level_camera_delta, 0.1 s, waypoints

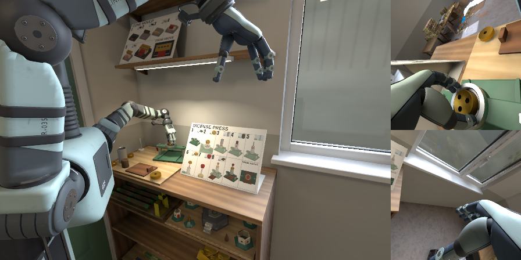R 91 -4 383, 0 100 0, 97 0 23, 81, tips 13 -10 103, 18 89 104, 3 90 105, -11 90 102. L -179 383 1122, 1 100 0, -53 0 85, 53, tips 12 -6 105, 20 -72 106, 6 -72 105, -8 -34 55. Base. Camera 507, -1 26 96, 100 5 0

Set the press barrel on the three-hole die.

R500500500500500500500 L483481499501489500521t500511500i500488500m500489500r500500499 B500500500
